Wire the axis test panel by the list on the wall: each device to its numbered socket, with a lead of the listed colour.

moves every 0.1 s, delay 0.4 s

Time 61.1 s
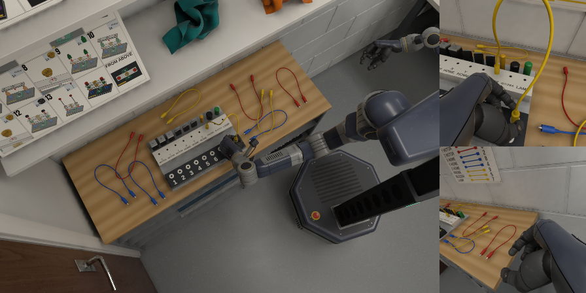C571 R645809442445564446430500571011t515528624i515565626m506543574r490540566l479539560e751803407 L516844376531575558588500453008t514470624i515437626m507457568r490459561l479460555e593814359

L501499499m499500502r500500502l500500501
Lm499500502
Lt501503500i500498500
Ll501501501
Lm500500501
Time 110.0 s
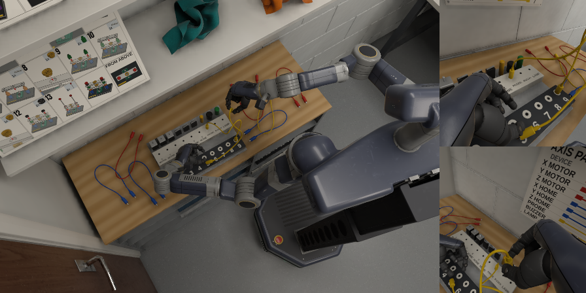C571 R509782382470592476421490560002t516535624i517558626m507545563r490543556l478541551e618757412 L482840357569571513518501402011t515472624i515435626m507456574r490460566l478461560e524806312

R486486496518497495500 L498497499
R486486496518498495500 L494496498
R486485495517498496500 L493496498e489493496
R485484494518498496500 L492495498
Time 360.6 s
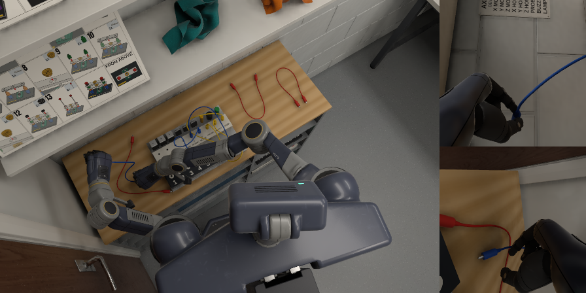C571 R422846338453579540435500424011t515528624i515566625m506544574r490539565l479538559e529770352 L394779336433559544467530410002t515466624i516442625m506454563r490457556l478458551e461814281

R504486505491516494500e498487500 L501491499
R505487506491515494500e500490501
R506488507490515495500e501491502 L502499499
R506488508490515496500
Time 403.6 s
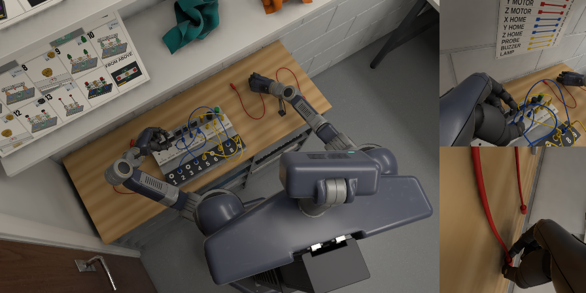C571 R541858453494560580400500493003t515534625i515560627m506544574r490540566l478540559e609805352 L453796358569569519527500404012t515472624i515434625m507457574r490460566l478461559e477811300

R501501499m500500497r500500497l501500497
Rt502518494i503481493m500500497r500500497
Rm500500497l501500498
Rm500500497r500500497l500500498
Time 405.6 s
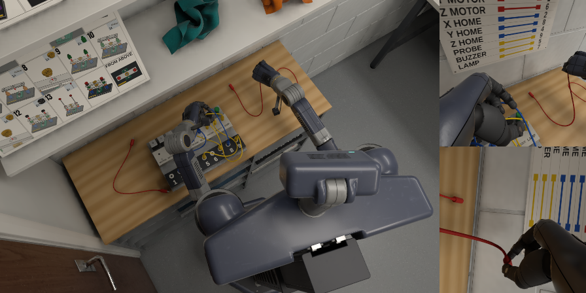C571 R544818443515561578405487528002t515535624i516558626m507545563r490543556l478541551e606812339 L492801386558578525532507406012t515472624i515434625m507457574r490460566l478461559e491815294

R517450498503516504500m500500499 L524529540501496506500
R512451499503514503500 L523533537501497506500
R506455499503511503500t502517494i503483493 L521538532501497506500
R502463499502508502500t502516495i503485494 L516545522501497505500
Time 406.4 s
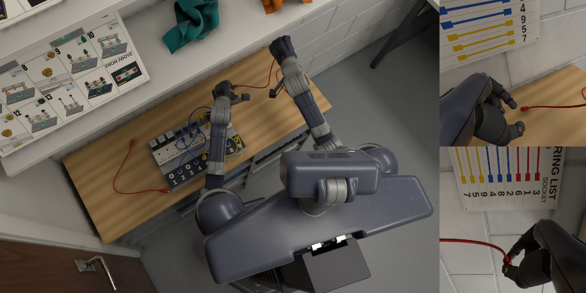C571 R558776442540560570430471565001t515535624i516558626m507545562r490543556l478541551e598806351 L515826420542586531537515409012t515472624i515434625m507457574r490460566l478461559e492813305

R499497499
L499500499
hold
R500500499
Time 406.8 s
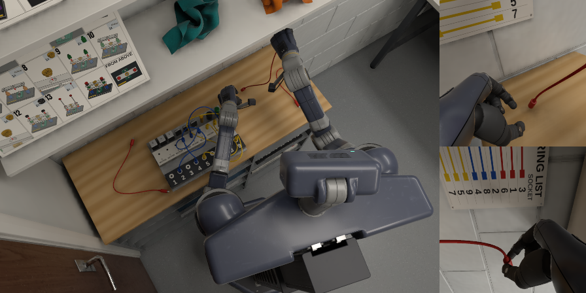C571 R558768442542560569432470567002t515535624i516558626m507545563r490543556l478541551e595801358 L519843424538587532538517409012t515472624i515434625m507457574r490460566l478461559e494813306

hold
R500500499 L499500499
hold
R500500498
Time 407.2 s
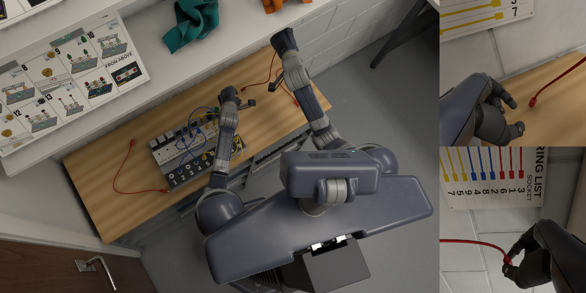C571 R558768442542560569432470567002t515535624i516559626m507545563r490543556l478541551e595801359 L519844424537587533539518410012t515472624i515434625m507457574r490460566l478461559e494813305

hold
hold
R500499499
L500499500
L501503509502500501500
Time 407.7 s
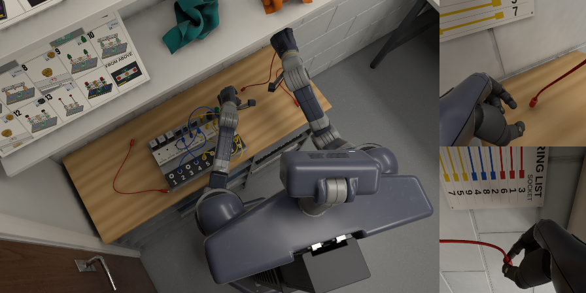C571 R558768442542560569432470567002t515535624i516559626m507545563r490543556l478541551e595801359 L518844424537587533539518410012t515472624i515434625m507457574r490460566l478461559e494813305

L503508521505501502500
L505512525506502503500
L508513522506501504500
L511511516505501503500
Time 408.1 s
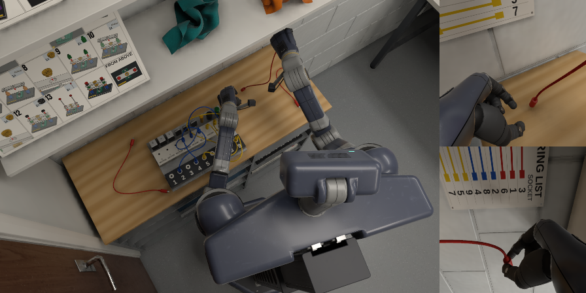C571 R558768442542560569432470567002t515535624i516559626m507545563r490543556l478541551e595801358 L518844424537587533539518410012t515472624i515434625m507457574r490460566l478461559e494813306

L513508510504501501500
L511506506
L509505504
L505503502
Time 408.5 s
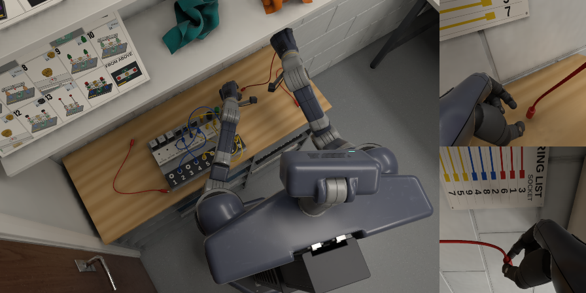C571 R558768442542560569432470567002t515535624i516559626m507545563r490543556l478541551e595801359 L520849434534585539536526411012t515472624i515434625m507457574r490460566l478461559e496810313

hold
hold
hold
hold
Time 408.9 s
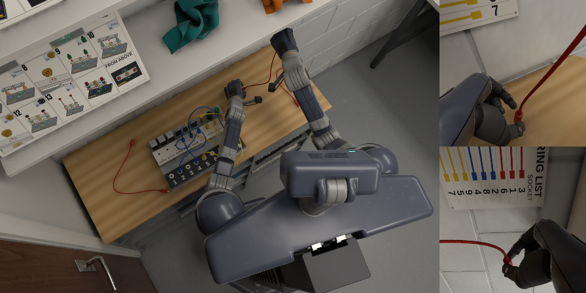C571 R558768442542560569432470567002t515535624i516559626m507545563r490543556l478541551e595801359 L525852438534584541535529411012t515472624i515434625m507457574r490460566l478461559e499808317

L500499499t500496500i500505500
hold
Lt500496500i500505500
Lt500496500i501505500
Li501505500
Lt500496500i501506500
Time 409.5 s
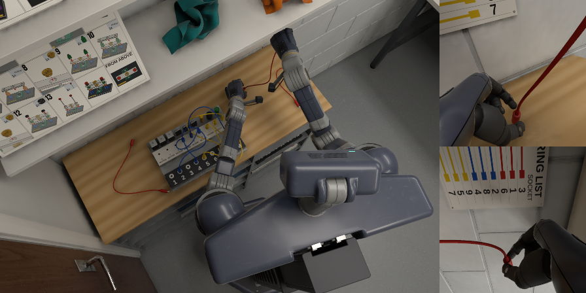C571 R558768442542560569432470567002t515535624i516559626m507545563r490543556l478541551e595801359 L526853438534584541535529411011t515471624i515435626m507457574r490460566l478461559e499808317

Lt500497499i500505498
Lt501490497i501510496m500500498r500500498l501499498
Lt502483494i503515493m500500497r500500497
Li503515494m500500497l501499497
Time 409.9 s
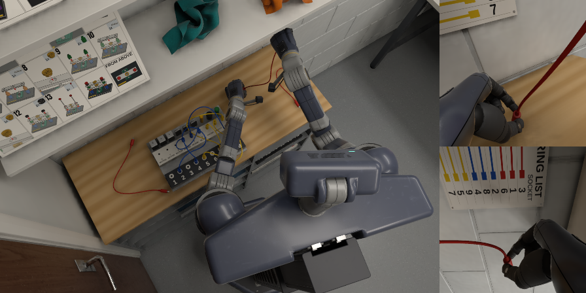C571 R558768442542560569432470567002t515535624i516559626m507545563r490543556l478541551e595801359 L526853438534584541535529411004t515467624i516440626m507456574r490460566l478461559e499808317

Lt502482494i503516494m500500497r500500497
Lt502483494m500500497r500500497l500500498
Lm500500497r500500497l500500498
Lm500500497r500500497l500500498
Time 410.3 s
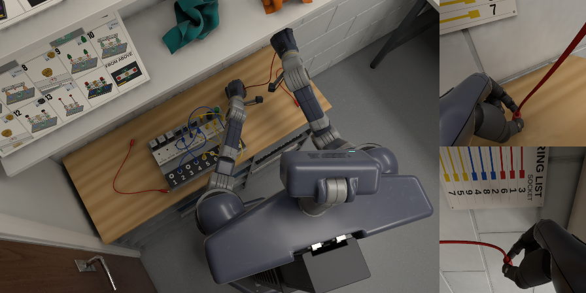C571 R558768442542560569432470567002t515535624i516559626m507545563r490543556l478541551e595801359 L526853438534584541535529411002t515466624i516443625m507456572r490460564l479461558e499808317

hold
R498504497499500501500 L500497499t502485495i501517493m500500497r500499497l500499498
R493519494496500504500 L500490499
R488531490493500507500 L500482499500500501500t503484495m500500497l500499498
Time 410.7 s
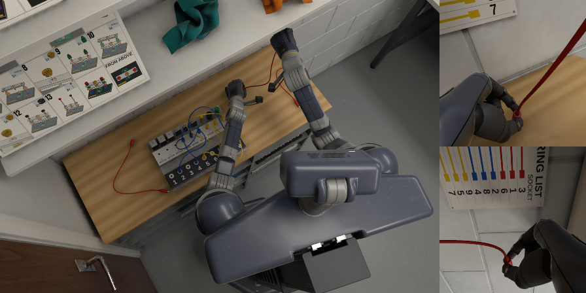C571 R558768442542560569432470567002t515535624i516559626m507545563r490543556l478541551e595801359 L526853438534584541535529411001t515465624i518442626m507456569r490460561l479460555e499808317

R487535489490499510500 L499475498501500504500m500499498r499499498
R488533490487499512500 L497471497501501506500
R489530492486499513500 L489469494501501508500
R490528493486499514500 L481469492502501509500m500500499r500498499l500499499
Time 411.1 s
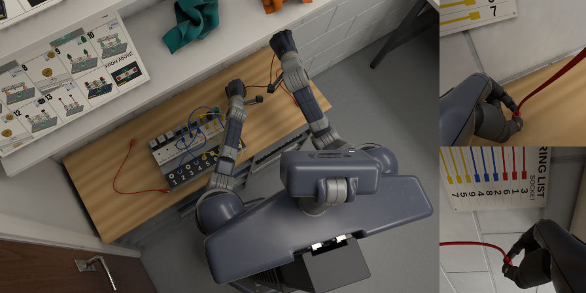C571 R557772441540563567433470568002t515535624i516559626m507545563r490543556l478541551e595802357 L526851438534584542535529411001t515465624i516442625m507456565r490459558l479459553e499808317

R491526493486499514500 L477470489502502511500
R492525493487499514500 L476471488502502512500
R492524494487500514500 L475471489503502512500
R493524494487500514500 L476471489503502512500
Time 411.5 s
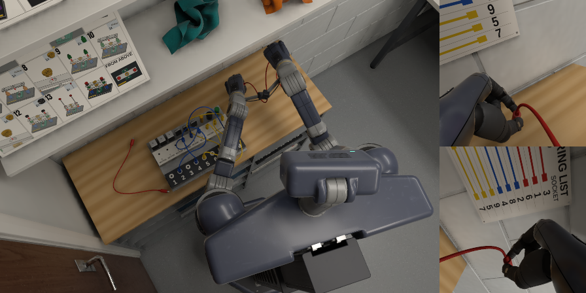C571 R551787437527579555437472572002t515535624i516559626m507545563r490543556l478541551e594806351 L523839437527586542532533411002t515465624i516442625m507455563r490458556l478459551e498809315

R493524494487499514500 L478470489503502513500
R494524494487499514500 L481469490504502513500
R494524494487499514500 L486467491504502513500
R493524494487499514500 L492464492505501513500
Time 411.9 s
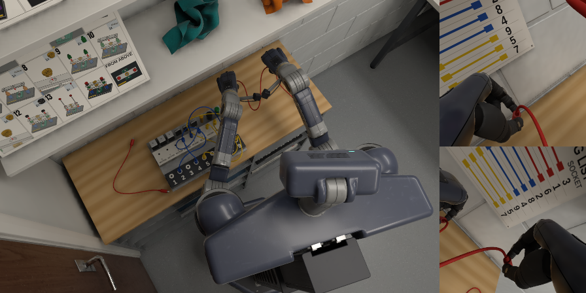C571 R546799434509592537442474577002t515535624i516559626m507545563r490543556l478541551e594808348 L512827433513588545523542412002t515465624i516442625m507455563r490457556l478458551e494811311

R493525494487499514500 L500462495505501513500
R494526494487499514500 L507462497505502512500
R494526495488499515500 L513463499505502512500
R493526494488499515500 L518464501506502512500
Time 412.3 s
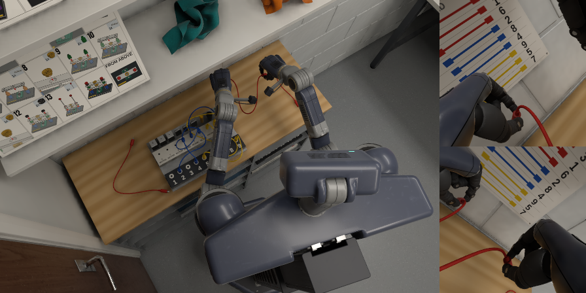C571 R543810431488598518446478581002t515535624i516559626m507545563r490543556l478541551e595809345 L503813429498587550512550414002t515465624i516442625m507455563r490457556l478458551e492811309

R493528494488500515500 L520465501506502511500
R492529494488500515500 L520466501505501510500
R491532493488499515500 L518467501505501509500
R492534493489499514500 L514469501504501507500
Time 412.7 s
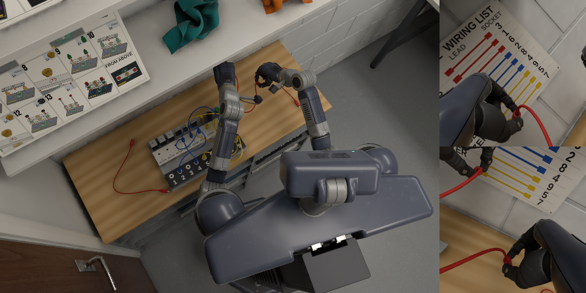C571 R539822428467594499449483584002t515535624i516559626m507545563r490543556l478541551e596811342 L505797428483581557500557418002t515465624i516442625m507455563r490457556l478458551e492810313

R494536494489500514500 L508473500503501505500
R496536496491500512500t501508498 L503476499502501503500
R498530498495500507500i501490497 L500480498
R499522499498500503500t502510497i502488496 L499485498501500501500
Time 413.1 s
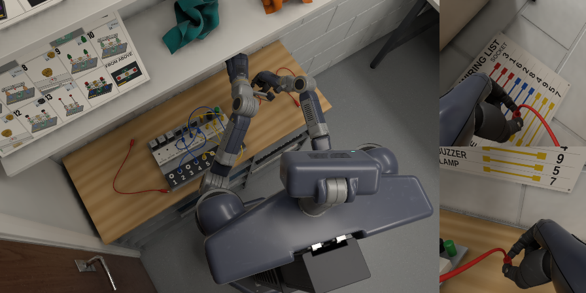C571 R534835425447583481451488586002t515535624i516559626m507545563r490543556l478541551e596812339 L513782429472572563488563423002t515465624i516442625m507455563r490457556l478458551e494807320

R500510499t502512497 L500492499
R500502498t501509497i501491497
hold
R500499499
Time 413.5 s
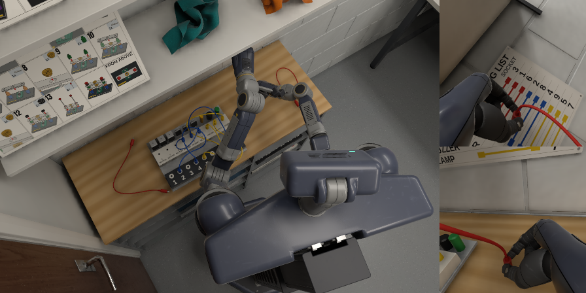C571 R532849423434569471452491587002t515535624i516558626m507545563r490543556l478541551e595811340 L515771429469569566484564425002t515465624i516442625m507455563r490457556l478458551e495803325

Rt501509498
hold
R500498499
hold
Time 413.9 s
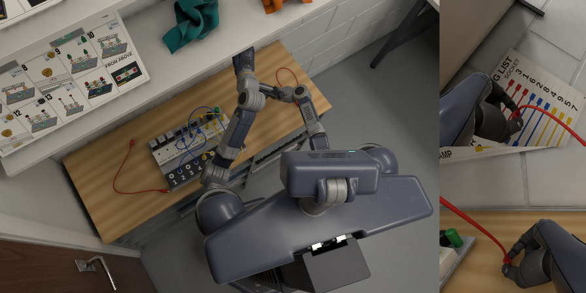C571 R532852423433569471453491588002t515535624i516558626m507545563r490543556l478541551e595811341 L515769429469568566484565426002t515465624i516442625m507455563r490457556l478458551e495802326

hold
hold
hold
L500498498
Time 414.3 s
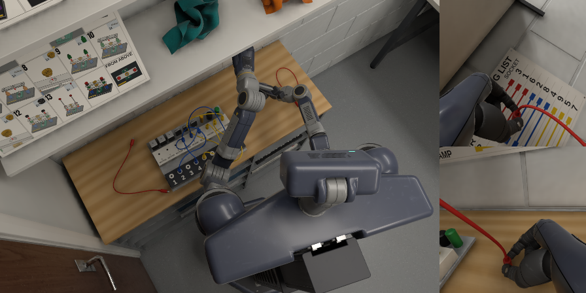C571 R532852423433569471453491588002t515535625i516558626m507545563r490543556l478541551e595811341 L515769430469568566484565426002t515465624i516442625m507455563r490457556l478458551e495802326

R499500499 L500493498
R499501499 L500489498
L500492499
L500496499
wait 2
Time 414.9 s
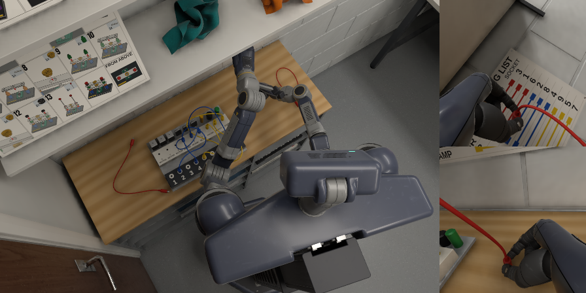C571 R532852423433569471453491588002t515535625i516558626m507545563r490543556l478541551e595811341 L515768429469568566484565426002t515465624i516442625m507455563r490457556l478458551e495802327

Rt501507498i501493498
Rt500502499i500498499
Rt500499500i500501500
Rt500498500i500502500
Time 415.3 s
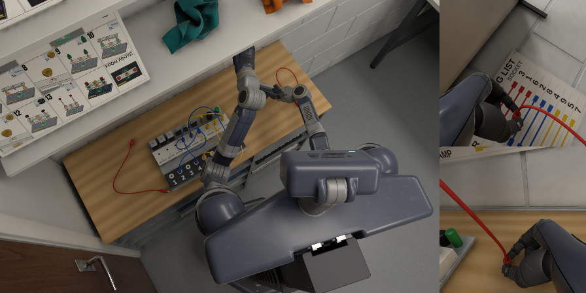C571 R532852423433569471452491588002t515535625i516558626m507545563r490543556l478541551e595811341 L515766429469568566484565426002t515465624i516442625m507455563r490457556l478458551e495801328

Rt500497500i499503500
Rt500496500i499504500
Rt500495500i499506500m500499505r500498503l500499501
Ri500504500m500500505r500497504l501498505
Rt500498500m500500505r500498506l500499504
Rm500501504l500499503
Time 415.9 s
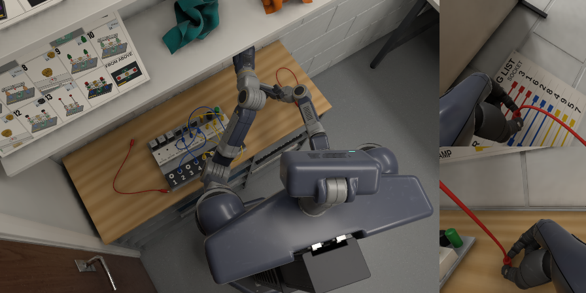C571 R532852423433569471453491588006t515532625i516561626m507545563r490543556l478541551e595811341 L515766429469568566484565426002t515465624i516442625m507455563r490457556l478458551e495801328

Rm500500502l500500502
Rm499500502r500500502
Rm499500502r500500502l501500502
Rt500501500r500500502
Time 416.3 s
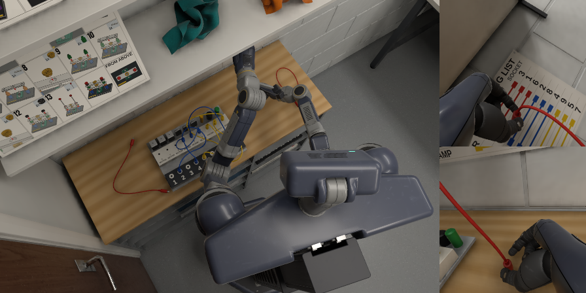C571 R532852423433569471453491588013t515528625i515566626m507545568r490540560l478540555e595811341 L515766429469568566484565426002t515465624i516442625m507455563r490457556l478458551e495801328

Rm500500502r500500502l500500502
Rr500500502l500500502
hold
Rm500499501
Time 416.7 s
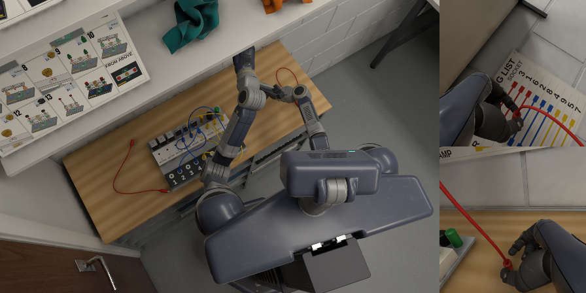C571 R532852423433569471452491588013t515527625i515566626m506545571r490540563l478540557e595811341 L515766429469568566484565426002t515465624i516442625m507455563r490457556l478458551e495801328

hold
Rm500499501
R501499498502500501500
R501499496506500503500
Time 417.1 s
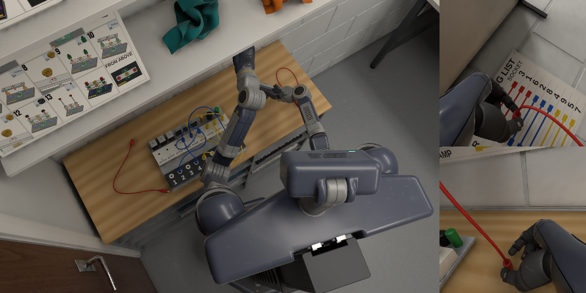C571 R532852423433569471452491588012t515528625i515566626m506544573r490540566l478539559e595811341 L515766429469568566484565426002t515465624i516442625m507455563r490457556l478458551e495801328

R501500495508501504500
R501500495508502504500
R501499496506501503500
R500499498503500501500
R500500499
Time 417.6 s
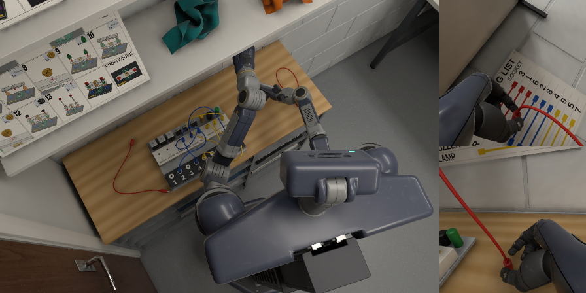C571 R532852423432568475453485587011t515528625i515566626m506543574r490541566l478539559e595812339 L515766429469568566484565426002t515465624i516442625m507455563r490457556l478458551e495801328

hold
hold
hold
hold
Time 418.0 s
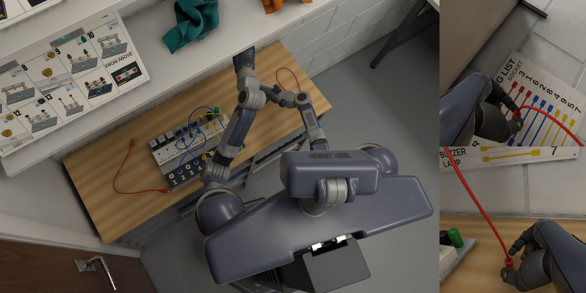C571 R532852422429568480455478586011t515528625i515566626m506543574r490540566l478539559e595813336 L515766429469568566484565426002t515465624i516442625m507455563r490457556l478458551e495801328

R499499498
hold
Li503516494
hold
